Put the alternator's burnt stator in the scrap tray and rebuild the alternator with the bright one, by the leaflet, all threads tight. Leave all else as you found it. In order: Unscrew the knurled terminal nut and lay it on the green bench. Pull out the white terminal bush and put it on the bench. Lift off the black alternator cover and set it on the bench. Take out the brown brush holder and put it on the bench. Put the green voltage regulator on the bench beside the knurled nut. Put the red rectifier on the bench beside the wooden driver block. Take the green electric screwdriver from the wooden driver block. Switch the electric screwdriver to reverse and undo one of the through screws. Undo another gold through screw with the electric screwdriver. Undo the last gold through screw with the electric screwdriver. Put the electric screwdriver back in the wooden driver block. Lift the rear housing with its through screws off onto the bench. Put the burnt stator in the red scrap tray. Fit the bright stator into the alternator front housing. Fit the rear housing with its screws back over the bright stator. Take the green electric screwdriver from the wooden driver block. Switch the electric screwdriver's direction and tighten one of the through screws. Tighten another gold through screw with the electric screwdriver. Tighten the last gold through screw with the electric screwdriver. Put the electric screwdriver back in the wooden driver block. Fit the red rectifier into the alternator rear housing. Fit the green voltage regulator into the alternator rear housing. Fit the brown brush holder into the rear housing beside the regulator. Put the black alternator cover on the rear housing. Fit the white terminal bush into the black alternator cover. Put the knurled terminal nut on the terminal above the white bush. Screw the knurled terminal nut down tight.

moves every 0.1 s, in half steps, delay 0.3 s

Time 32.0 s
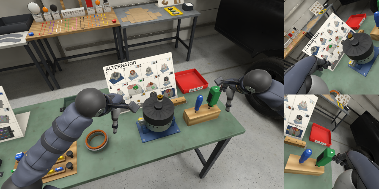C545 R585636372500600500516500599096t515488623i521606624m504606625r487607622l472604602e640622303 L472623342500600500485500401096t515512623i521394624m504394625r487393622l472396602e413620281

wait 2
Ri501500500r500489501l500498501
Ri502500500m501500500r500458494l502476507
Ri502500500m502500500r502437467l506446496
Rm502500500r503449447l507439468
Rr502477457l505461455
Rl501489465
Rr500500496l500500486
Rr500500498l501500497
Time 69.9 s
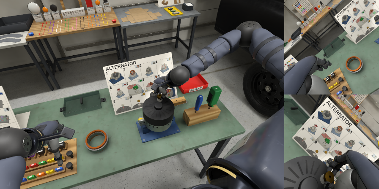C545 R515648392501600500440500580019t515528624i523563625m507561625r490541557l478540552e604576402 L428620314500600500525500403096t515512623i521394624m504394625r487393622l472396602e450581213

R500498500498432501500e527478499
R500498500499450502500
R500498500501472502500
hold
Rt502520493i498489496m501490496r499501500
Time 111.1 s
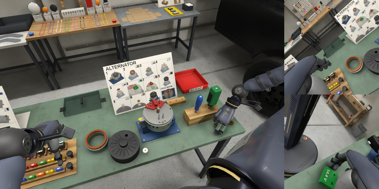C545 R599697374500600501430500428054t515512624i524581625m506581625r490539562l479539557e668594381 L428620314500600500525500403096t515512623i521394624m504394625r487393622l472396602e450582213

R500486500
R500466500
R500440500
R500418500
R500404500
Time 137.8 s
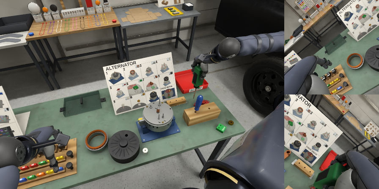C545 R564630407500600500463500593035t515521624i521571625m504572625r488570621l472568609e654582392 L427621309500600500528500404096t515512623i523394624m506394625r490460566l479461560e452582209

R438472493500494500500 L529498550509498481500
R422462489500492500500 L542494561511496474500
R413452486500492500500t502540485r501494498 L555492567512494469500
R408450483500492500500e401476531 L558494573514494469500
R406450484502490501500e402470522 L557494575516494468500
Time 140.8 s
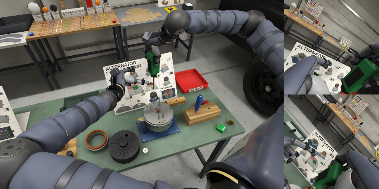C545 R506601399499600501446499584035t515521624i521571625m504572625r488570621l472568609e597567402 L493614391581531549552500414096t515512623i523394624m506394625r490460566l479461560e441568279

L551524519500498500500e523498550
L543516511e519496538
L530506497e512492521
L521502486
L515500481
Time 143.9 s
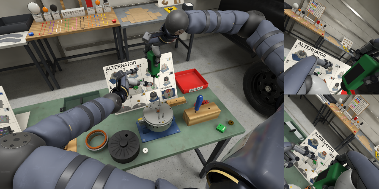C545 R507601399499600501446499584035t516520624i521571625m504571625r488569621l472568609e597568402 L494616390580531551554500416096t515512623i524398626m506394625r490460566l479461560e442569279

R530510489498490499500 L478504475496504507500
R546524485496486499500 L465504458495506512500
R551538481498486499500 L455508446492508515500
R535550486498490499500 L450510442490508517500
R513554494 L444512441490506517500
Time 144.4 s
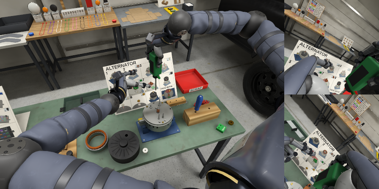C545 R511604398500600500442500581035t516520624i521571625m504571625r488569621l472568609e603570403 L490617387580535549552500415096t515512623i524398626m506394625r490460566l479461560e439571272

R502550499e511520503 L443512439490508517500
R500540500e504510501 L442512436491510519500
R502522499e500506500 L441512434491510519500
R502506499 L441510432489510520500
L443510433489510520500
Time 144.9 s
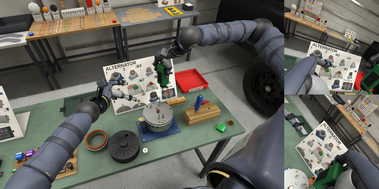C545 R517617396501600498437502578035t516520624i521571625m504571625r488569621l472568609e609577404 L475621370576552540546501411096t515512623i524398626m506394625r490460566l479461560e437586249

L447512438490510517500
R499498498 L458510454494508514500
L470506469495506510500
L484504482
L496500493499500502500
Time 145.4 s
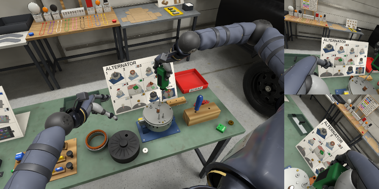C545 R517619396501600498437502578035t516520624i521571625m504571625r488569621l472568609e609577404 L460625352568568528538500407096t515512623i524398626m506394625r490460566l479461560e439587236

hold
hold
L500500500
Rt502541484r501495499
hold
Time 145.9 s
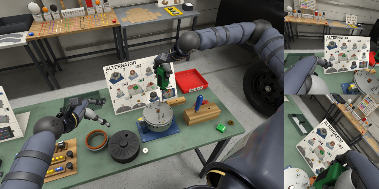C545 R517619395501600498437502578035t516520624i521571625m504571625r488569621l472568609e609577404 L456626349566571525536500407096t515512623i524398626m506394625r490460566l479461560e440586234

L501500502
hold
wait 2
R503502495503500503500
R506508492504500505500
R507512494503500503500
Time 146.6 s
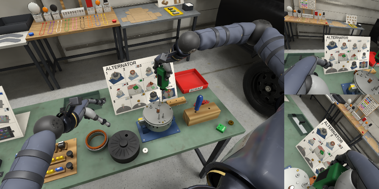C545 R517619396501600498437502578035t515520624i521571625m504571625r488569621l472568609e609577404 L456626350566571525536500407096t515512623i524398626m506394625r490460566l479461560e440586235

R504512499
R500514500
R500516500
R500516500
hold
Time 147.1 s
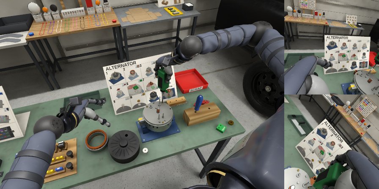C545 R518622395498600500437499578035t515520624i521571625m504571625r488569621l472568609e610579404 L457626349566571525536500407096t515512623i524398626m506394625r490460566l479461560e440586235

hold
hold
hold
hold
hold
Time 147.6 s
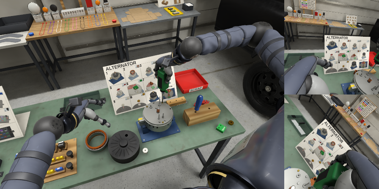C545 R517622394498600501437498578035t515520624i521571625m504571625r488569621l472568609e610579404 L457626349566571526536500407096t515512623i524398626m506394625r490460566l479461560e440586235

hold
hold
hold
R502516501
hold
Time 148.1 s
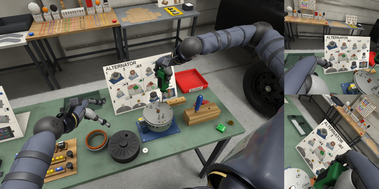C545 R517622394498600501437498578035t515520624i521571625m504571625r488569621l472568609e610579404 L457625349566571526536500407096t515512623i524398626m506394625r490460566l479461560e440586235

hold
R501516502
Ri498477492
hold
R503516503 L499502502
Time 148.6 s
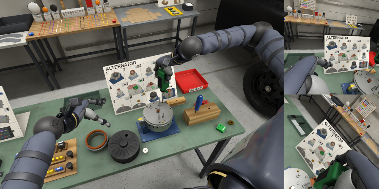C545 R518621394498600501437498578035t515520624i521571625m504571625r488569621l472568609e610579404 L457625349566571526536500407096t515512623i524398626m506394625r490460566l479461560e440586235

hold
hold
R501516502
R501516502
hold
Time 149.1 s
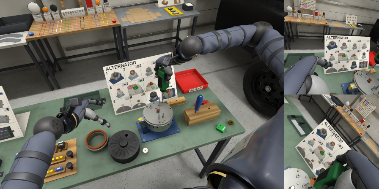C545 R518621394498600501437498578035t515520624i519571625m504571625r488569621l472568609e610579404 L457626349566571526536500407096t515512623i524398626m506394625r490460566l479461560e440586235

hold
R502516501
hold
hold
hold
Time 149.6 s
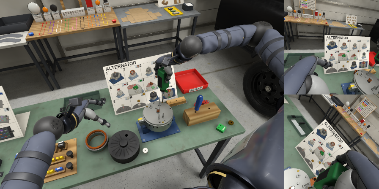C545 R517621394498600501437498578035t515520624i519571625m504571625r488569621l472568609e610579404 L457626349566571526536500407096t515512623i524398626m506394625r490460566l479461560e440586235

hold
hold
hold
hold
hold
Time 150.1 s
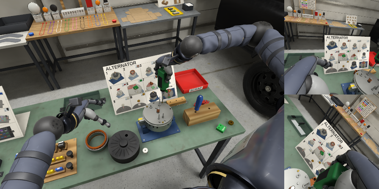C545 R518621394498600501437498578035t515520624i519571625m504571625r488569621l472568609e610579404 L457626349566571526536500407096t515512623i524398626m506394625r490460566l479461560e440586235

Rt501541485
hold
R501514502
R501510502
R501506502
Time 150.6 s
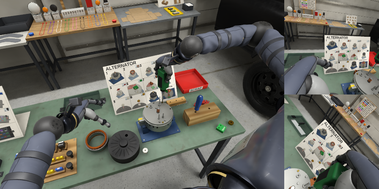C545 R518621394498600501437498578035t515520624i519571625m504571625r488569621l472568609e610579404 L457626349566571526536500407096t515512623i524398626m506394625r490460566l479461560e440586235

R502504501
R502502501
hold
hold
hold
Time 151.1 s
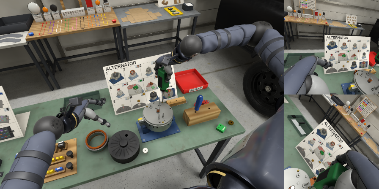C545 R518621395498600500437499578035t514520624i519571625m504571625r488569621l472568609e610579404 L456626349566571525536500407096t515512623i524398626m506394625r490460566l479461560e440586235

hold
hold
R500488500
R500470500
R498442501
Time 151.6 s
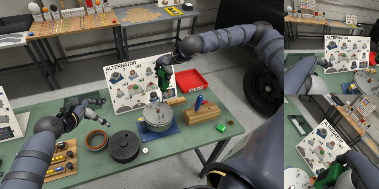C545 R518621395498600500437499578035t514520624i519570625m504571625r488569621l472568609e610579404 L456626349566571525536500407096t515512623i524398626m506394625r490460566l479461560e440586235

R500424494
R499428469e482458495
R498448442e471460494
R496482422e461478495
R495512412e450492494
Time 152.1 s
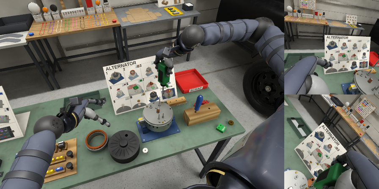C545 R518608394498600500437499578035t514520624i519570625m504571625r488569621l472568609e608572404 L456626350566571525536500407096t515512623i524398626m506394625r490460566l479461560e440586235

R494526408e441498492
R495528412e438496489
R497538430
R497548455
R500546479
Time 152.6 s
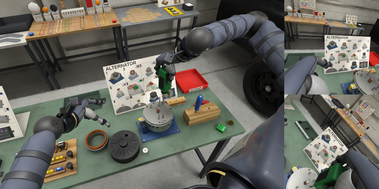C545 R516608371498600500437499578035t514520624i519570625m504571625r488569621l472568609e595568402 L456626349566571525536500407096t515512623i524398626m506394625r490460566l479461560e440586235

R501532496
R502516501
R502504499
hold
hold
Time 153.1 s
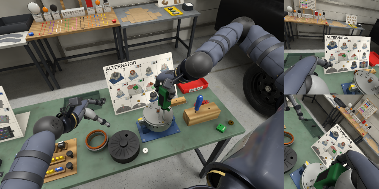C545 R516619363498600500437499578035t514520624i519570625m504571625r488569621l472568609e590573401 L456626350566571525536500407096t515512623i524398626m506394625r490460566l479461560e440586235

R498504501498500499500
R498510501
R499514502498500499500
R500514500
R500512500
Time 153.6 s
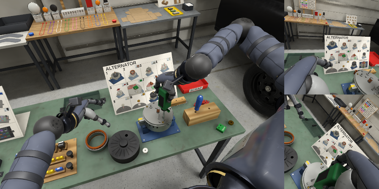C545 R516620363499600499437500578035t514520624i519570625m504571625r488569621l472568609e590574401 L456626349566571525536500407096t515512623i524398626m506394625r490460566l479461560e440586235

R501516498
R502518499
hold
hold
hold
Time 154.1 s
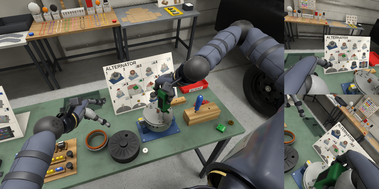C545 R515622363498600499437500578035t514520624i519570625m504571625r488569621l472568609e589576401 L457626349566571526536500407096t515512623i524398626m506394625r490460566l479461560e440586235

R502516501t505542484i501479494m500489497r500496499
hold
R502516501
hold
hold
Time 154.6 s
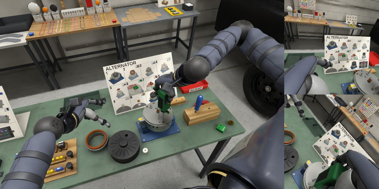C545 R515622363498600499437500578035t515520624i520570625m504571625r487568621l472568609e589576401 L457626349566571526536500407096t515512623i524398626m506394625r490460566l479461560e440586235

R502516501
hold
R502516501
hold
hold
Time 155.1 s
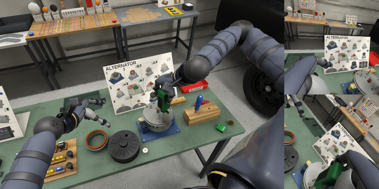C545 R515622363498600499437500578035t516520624i520571625m503571625r487568621l472568609e590576401 L457626349566571526536500407096t515512623i524398626m506394625r490460566l479461560e440586235

Rt502541484i500477493m501488496
R502516501
hold
hold
hold
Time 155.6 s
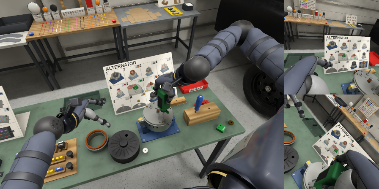C545 R515621363498600499437500578035t516520624i521571625m504571625r487568621l472568609e589575401 L457626349566571526536500407096t515512623i524398626m506394625r490460566l479461560e440586235

hold
Rt504542484i499478493
R503516503
hold
hold
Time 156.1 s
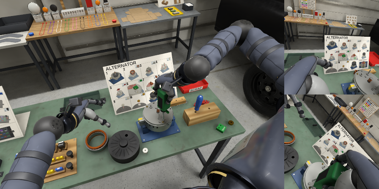C545 R515621363498600499437500578035t516520624i521571625m504571625r487568621l472568609e589575401 L457626349566571526536500407096t515512623i524398626m506394625r490460566l479461560e440586235

hold
hold
hold
hold
hold
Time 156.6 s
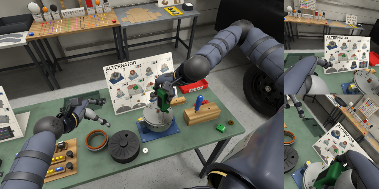C545 R515621363498600499437500578035t517520624i521571625m504571625r487568621l472568609e590575401 L457626349566571526536500407096t515512623i524398626m506394625r490460566l479461560e440586235

hold
hold
hold
hold
R502516501
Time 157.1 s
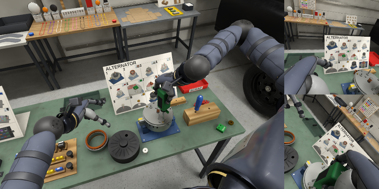C545 R515621363498600499437500578035t517520624i521571625m504571625r487568621l472568609e590575401 L457626349566571526536500407096t515512623i524398626m506394625r490460566l479461560e440586235

R502514501t502542484
R502510501
R502506501
R502504499
R502502499
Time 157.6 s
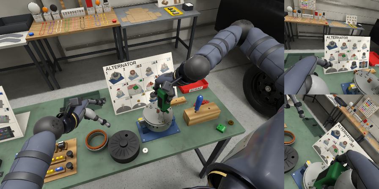C545 R515621363498600499437500578035t517520624i521571625m504571625r487568621l472568609e590575401 L457626349566571526536500407096t515512623i524398626m506394625r490460566l479461560e440586235

hold
hold
hold
hold
R500486500
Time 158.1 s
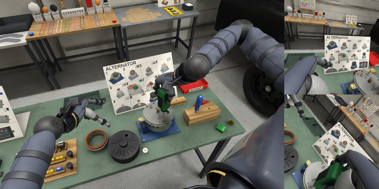C545 R515621363499600498437501578035t517520624i521571625m504571625r487568621l472568609e590575401 L456626349566571525536500407096t515512623i524398626m506394625r490460566l479461560e440586235

R499466502
R492440509e503464497
R485430519e505460496
R465452545e506478498
R448486571e500504500
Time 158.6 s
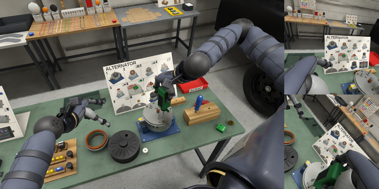C545 R515616364499600498437501578035t517521624i521571625m504571625r487568621l472568609e590571401 L456626350566571525536500407096t515512623i524398626m506394625r490460566l479461560e440586235

R439506584e496512501
R439514584t501541484r501496499e489512499
R451526568
R465538545
R483540521
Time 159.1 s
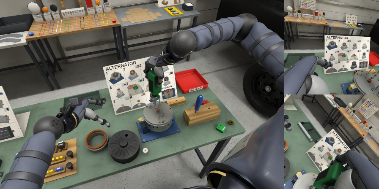C545 R503609380500600498437501578035t517521624i521571625m504571625r487568621l472568609e589570401 L456626350566571525536500407096t515512623i524398626m506394625r490460566l479461560e440586235

R495536506
R502520499
R502506499
R499500498500502500500
R499498498
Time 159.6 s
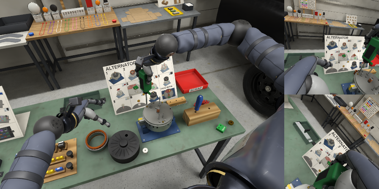C545 R497619389500600498437501578035t516521624i521571625m504571625r487568621l472568609e588576401 L456626349566571525536500407096t515512623i524398626m506394625r490460566l479461560e440586235

hold
hold
R502498499
R504502499
R504508499501500502500
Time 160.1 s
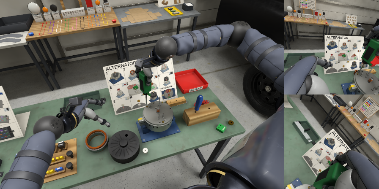C545 R497619389499600498438501578035t516521624i521571625m504571625r487568621l472568609e588576401 L456626349566571525536500407096t515512623i524398626m506394625r490460566l479461560e440586235

R504512499
R502512499
R502514499
R502520499
R502524499
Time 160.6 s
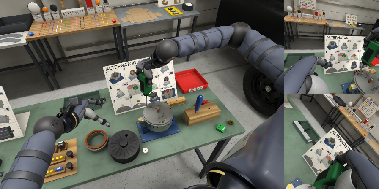C545 R497621389498600499438500578035t516521624i521571625m504571625r487568621l472568609e588578401 L456626349566571525536500407096t515512623i524398626m506394625r490460566l479461560e440586235

hold
hold
Rt504541483
hold
R503522503
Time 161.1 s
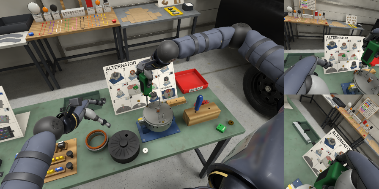C545 R497621388497600499438499578035t516521624i521571625m504571625r487568621l472568609e588578401 L457626349566571526536500407096t515512623i524398626m506394625r490460566l479461560e440586235

hold
hold
hold
R502522501
hold
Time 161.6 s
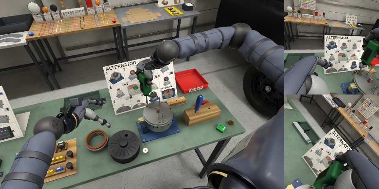C545 R497621388497600499438499578035t518521624i521572625m504571625r487568621l472568609e589578401 L457626349566571526536500407096t515512623i524398626m506394625r490460566l479461560e440586235

hold
hold
hold
R502522501
hold
